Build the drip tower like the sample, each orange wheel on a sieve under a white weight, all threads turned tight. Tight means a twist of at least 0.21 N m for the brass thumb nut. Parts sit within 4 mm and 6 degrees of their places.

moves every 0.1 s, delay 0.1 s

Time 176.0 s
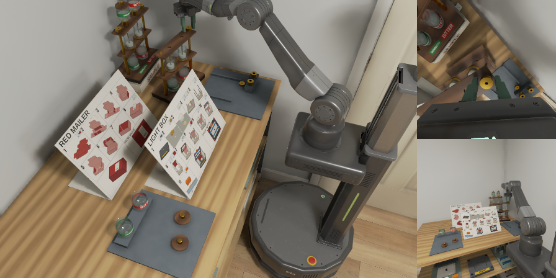C549 R479722607501600500587499549030e542661539

hold
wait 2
R501499499501524501490
R501499499501549501500
R501499499500557500500
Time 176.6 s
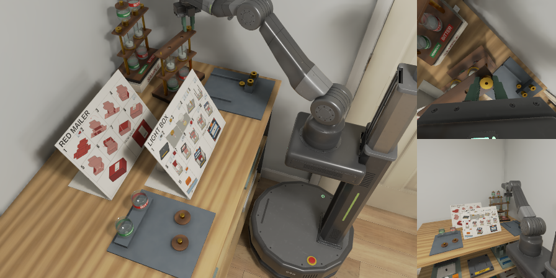C549 R479722607500600500593499536027e542661539

R501499499500558500500
R501499499501558500500
R500499499501558500500
R500499499501558500500
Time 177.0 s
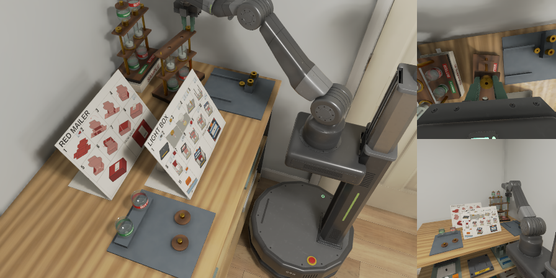C549 R479722607501600500587500450027e542661539

R500499499501558501500
R500499499501558501500
R500499499501558501500
R500499499501558500500
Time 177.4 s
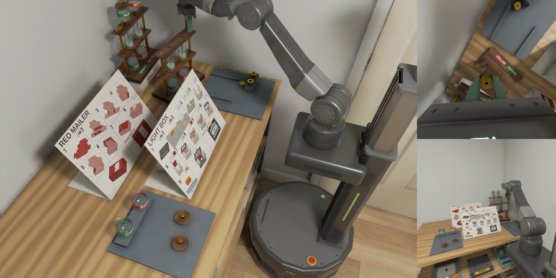C549 R479722606501600500516500401027e542661539

R500499499501558500500
R500499499501558501500
R500499500501558501500
R500499500501558500500
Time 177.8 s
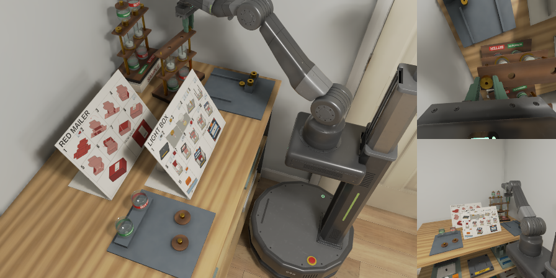C549 R479722606501600500434501425027e542661539

R500499500501558500500
R500499500501558501500
R500499500501558501500
R501499500501559501500
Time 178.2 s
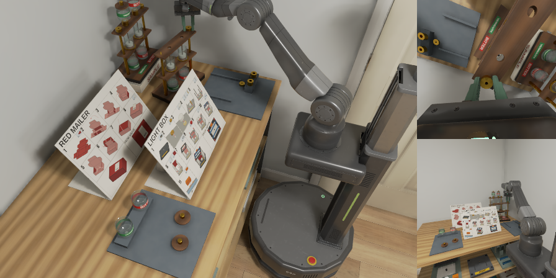C549 R479722606501600500400501504027e542661539

R501499500501559501500
R501499500501558501500
R501499499501558500500
R501499499501558500500
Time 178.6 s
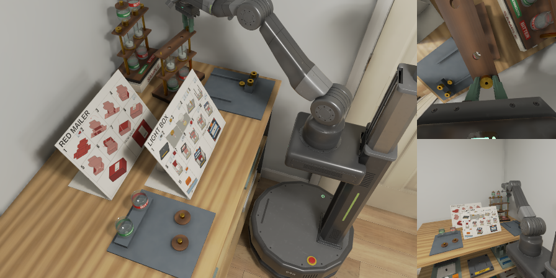C549 R479722606501600500441500581026e542661539

R501499499501554501510
R501499499501533501509
R501499499500506500500
R501499499500476499500
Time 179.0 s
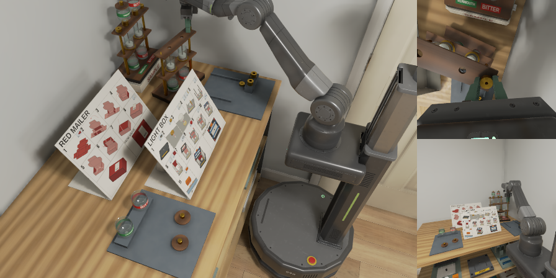C549 R479722606500600500510500600026e543661539

R501499499500453500500
R500499499500444500500
R501499499500442500500
R501500498500442500500
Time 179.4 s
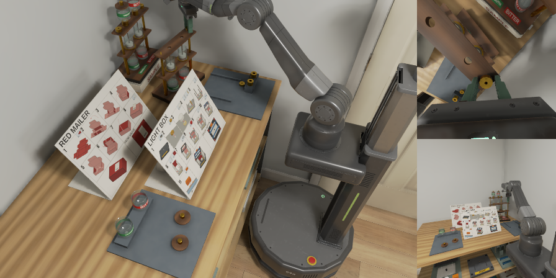C549 R479722607501600500453500588035e542661539

R501499498500442500500
R501499499500442500500
R501499499500442500500
R501499499500443500500
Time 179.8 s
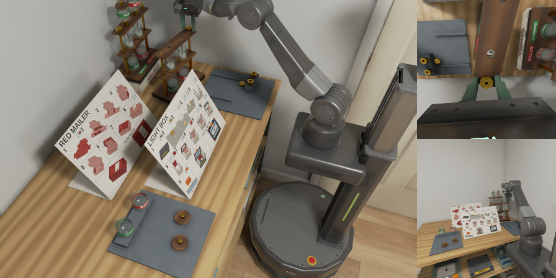C549 R479722607500600500402500519035e543661539

R500498499500443500500
R500499499500442499500
R501500498500442499500
R501499498500442500500
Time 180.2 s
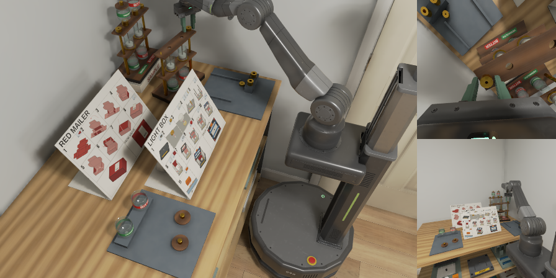C549 R479722607500600500423501436035e542661539

R501498499500442500500
R501499499500442500500
R501500499500442499500
R501499498500442499500
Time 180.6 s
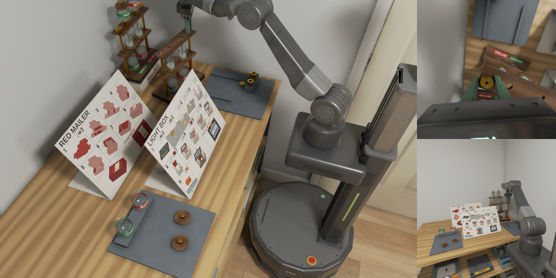C549 R479722607500600500501500400035e543661539

R501499498500442500500
R501499499500443500500
R501498499500443500500
R501499499500442500500
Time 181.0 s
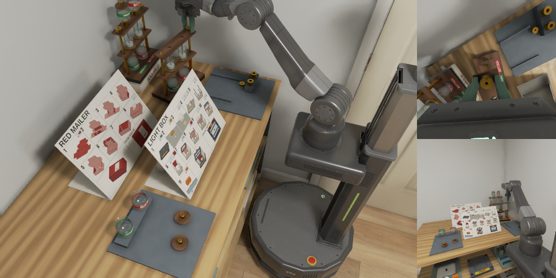C549 R479722607500600501578500437035e542661539

R501499499500442500500
R501499499500442500500
R501499498500446500485
R501499498500466500500
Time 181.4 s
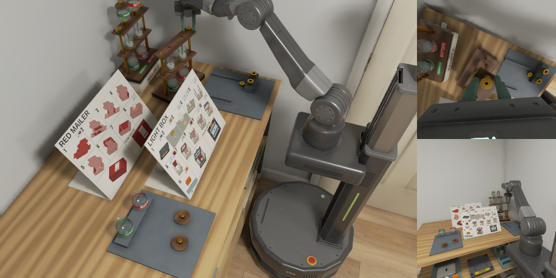C549 R479722607500600500598500521035e543661539

R500499499500488500500
R500499499
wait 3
R501499499500500500490
hold
hold
R501499499500525500500
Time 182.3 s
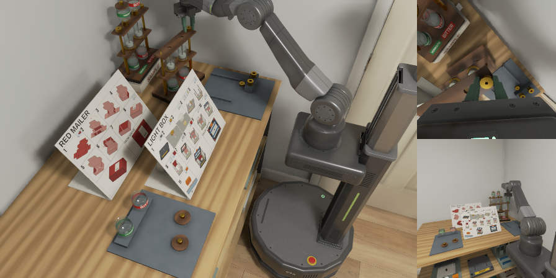C549 R479722606500600500587500549027e543661539

R501499499500549500500
R501499499501557500500
R501499499501558500500
R501499499500558500500
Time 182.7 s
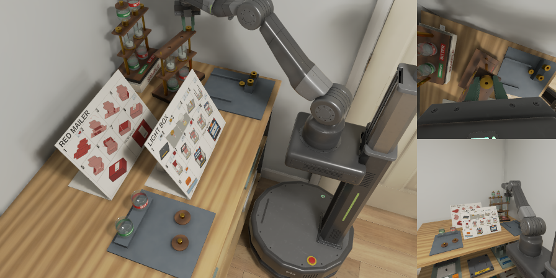C549 R479722606500600500600500493027e543661539

R501499499500558500500
R501499499501558500500
R500499499501558500500
R500499499501558500500
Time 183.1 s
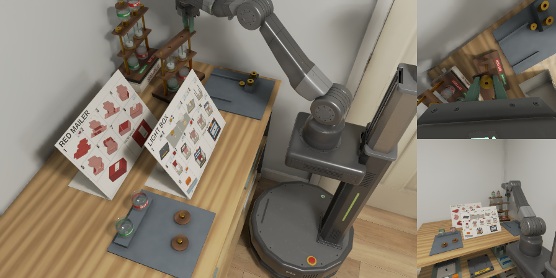C549 R479722606501600500557500418027e542661539

R500499499501558501500
R500499499501558501500
R500499499501558500500
R501499499501558500500
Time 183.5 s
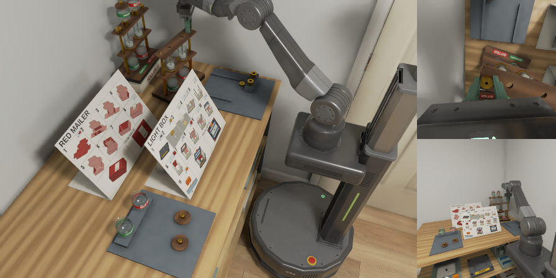C549 R479722606500600500472500404027e542661539

R501499500501558500500
R501499500501559500500
R501499499501559500500
R500499499501558500500
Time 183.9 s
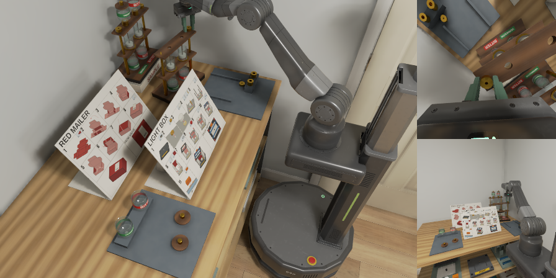C549 R479722606500600500408500461027e542661539

R501499499501558500500
R501499499501558500500
R501499499501558500500
R501499499501558500500
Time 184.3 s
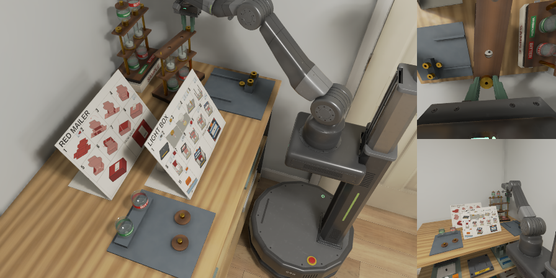C549 R479722606501600500412500547027e542661539

R501499499501558500500
R501500499501558500500
R501500499501554501510
R501499499501533500508
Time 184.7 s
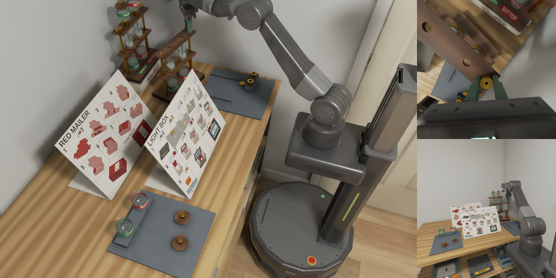C549 R479722606501600500481500598027e542661539

R501499499501507500500
R501499499501476500500
R501499499500453500500
R500499499500444500500
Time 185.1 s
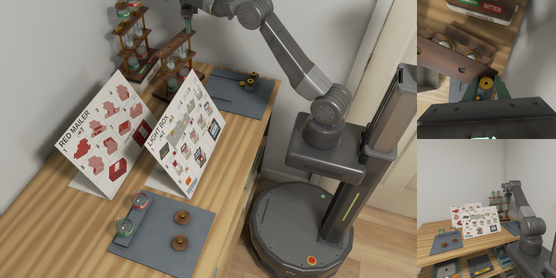C549 R479722606501600500494500600035e543661539

R500499499500442500500
R501499498500442500500
R501499499500442500500
R501499499500442499500
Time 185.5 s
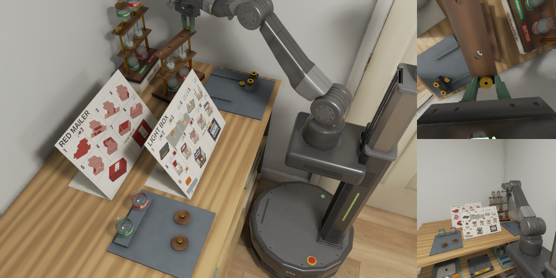C549 R479722606500600501420500560035e543661539

R501499499500442499500
R501499498499442500500
R501499499499442500500
R501499499500442500500
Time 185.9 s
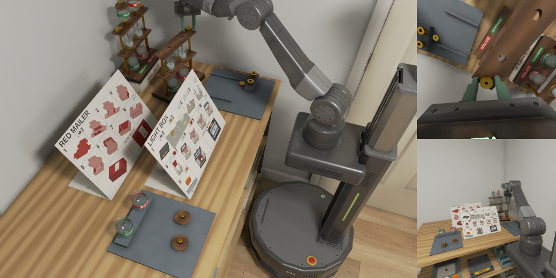C549 R479722606500600500403500475035e543661539

R501499498500443500500
R501499498500443500500
R500499499500442500500
R500499499500442500500
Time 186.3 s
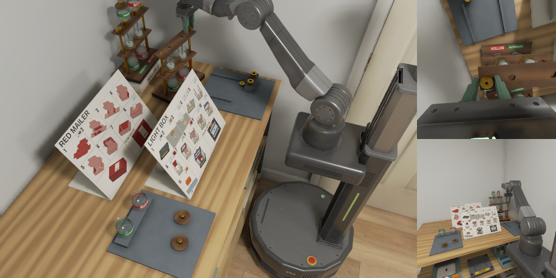C549 R479722606500600500457500410035e543661539

R501499499500442499500
R502499498500442499500
R501499498500442500500
R501499499500442500500
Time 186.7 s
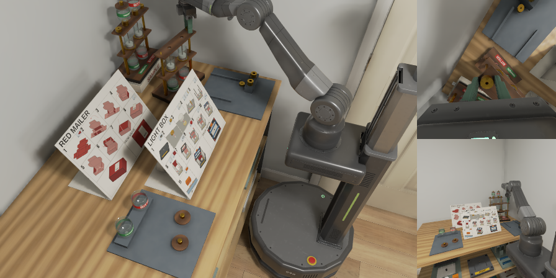C549 R479722607501600500533500406035e542661539

R501499499500442500500
R501499499500442500500
R501499499500443500500
R501499499500443500500
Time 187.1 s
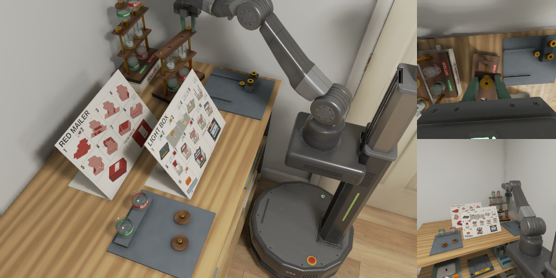C549 R479722607501600500597499477035e542661539

R500499499500446500485
R500499498500466500500
R501499498500488500500
hold
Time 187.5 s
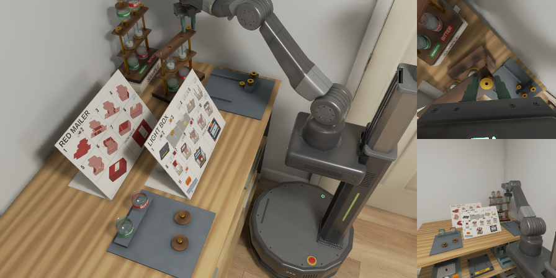C549 R479722607501600500588499548035e542661539

hold
R501499499500500500500
hold
hold
R501499499500500500490
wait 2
R501499499500525500500
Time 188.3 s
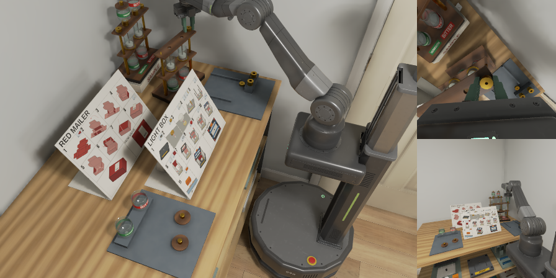C549 R479722606501600500587499549027e542661539

R501499499500549500500
R501499499501557501500
R501499499501558501500
R501499499500558500500
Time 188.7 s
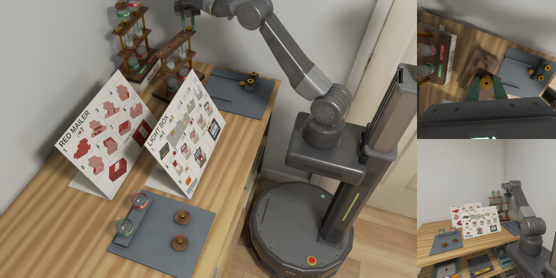C549 R479722606500600500600500493027e543661539

R500499499500558500500
R500499499500558500500
R500499499501558500500
R500499499501558500500
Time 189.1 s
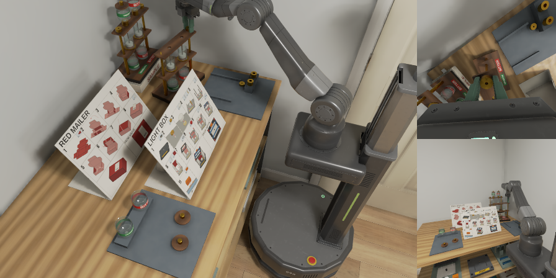C549 R479722606501600500557500418027e542661539

R500499499501558501500
R500499499501558501500
R500499499501558501500
R500499499501558500500
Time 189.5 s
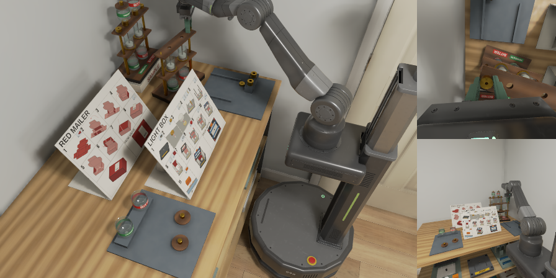C549 R479722606501600500472500404027e542661539

R500499500501558500500
R500499500501558500500
R500499500501558500500
R501499500501559500500
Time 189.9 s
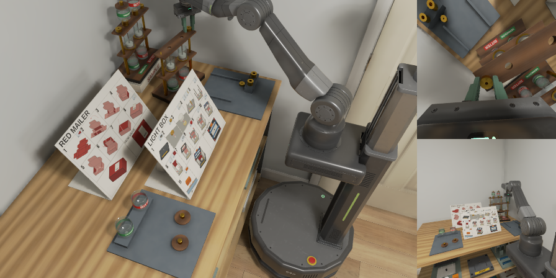C549 R479722606501600500408501461027e542662539

R501499500502559500500
R501499500501558500500
R501499499501558500500
R501499499501558500500
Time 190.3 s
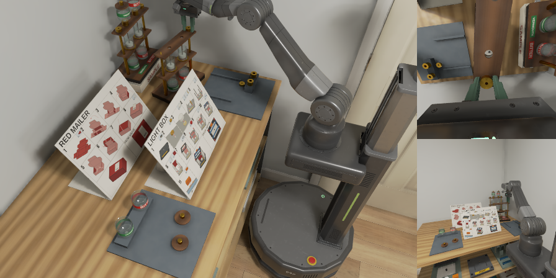C549 R479722606501600500412501548027e542661539

R501499499501558500500
R501499499501558501500
R500499499501554501510
R500499499500533500509
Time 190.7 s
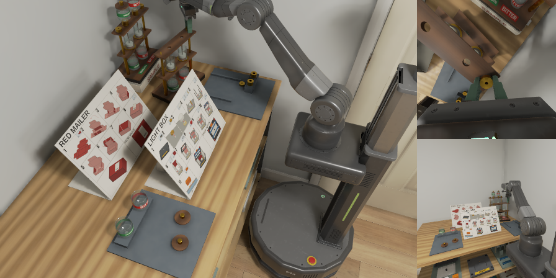C549 R479723606501600500481500598026e542661539

R500499499500510500500
R501499499500498500500
hold
hold
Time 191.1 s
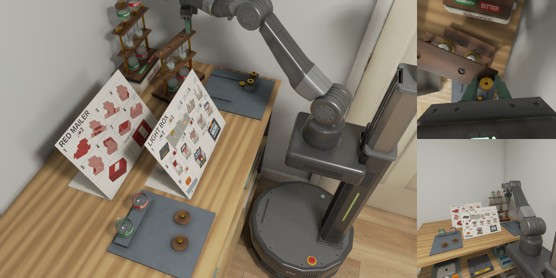C549 R479722606501600500507500600035e542661539

hold
hold
hold
R501499498500495500500
R501499499500476500500
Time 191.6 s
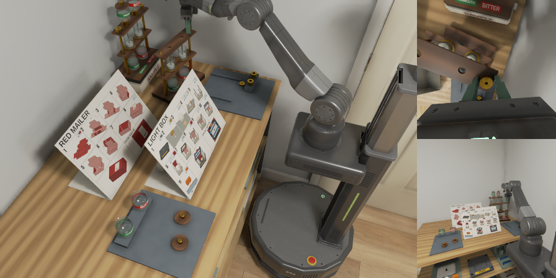C549 R479723606501600500506500600035e542661539

R500499499500456500500
R501499499500448500500
R501499498500446500500
R501499498500446500500
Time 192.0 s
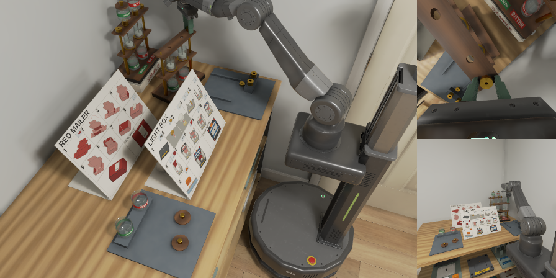C549 R479723606501600500444500583035e542661539

R501499499499446500500
R501499499499446500500
R501499499500446500500
R501499498500446500500
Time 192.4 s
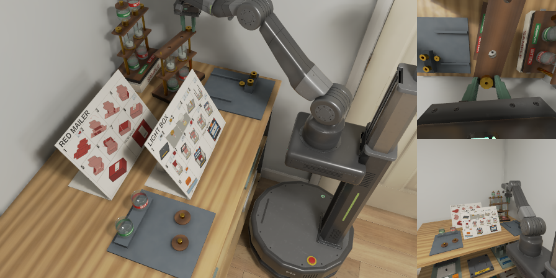C549 R479723606501600500401501514035e542661539

R500499498499446500500
R500499499499446500500
R501499499500446500500
R502499499500446500500
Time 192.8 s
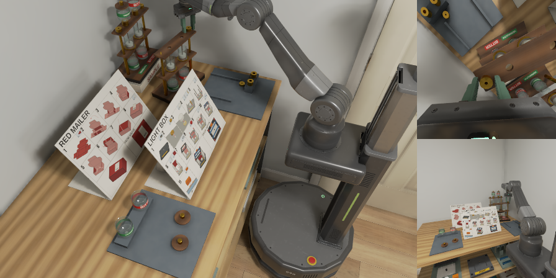C549 R479723606501600500423500437035e542661539

R501499499500449500485
R500499499500468500500
R501499498500489500500
R501499498
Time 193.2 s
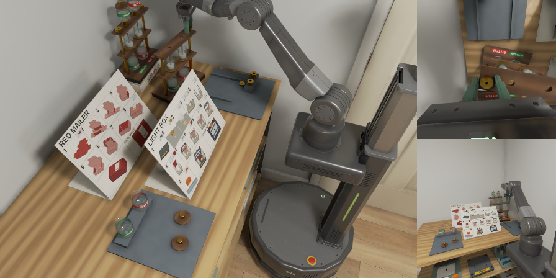C549 R479723606501600500471500404033e542661539

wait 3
R501499499500500500490
hold
hold
R501499499500522500500
R501499499501544500500
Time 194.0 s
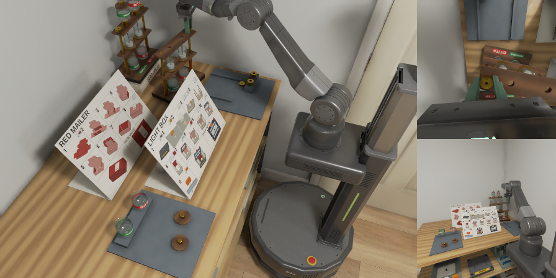C549 R479723606501600500468500405027e542661539

R501499499501551500490
R501499498500549500490
R501499499500537500490
R501499499501524500490
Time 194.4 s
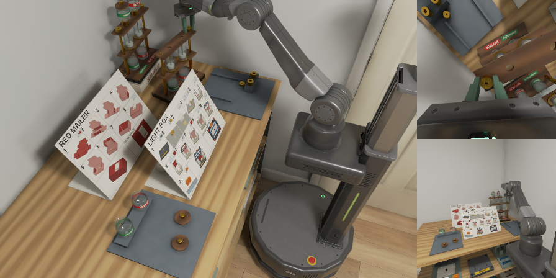C549 R479723606501600500413501450028e542661539

R501499498500493500490
R501499498
hold
R501499499500500500500
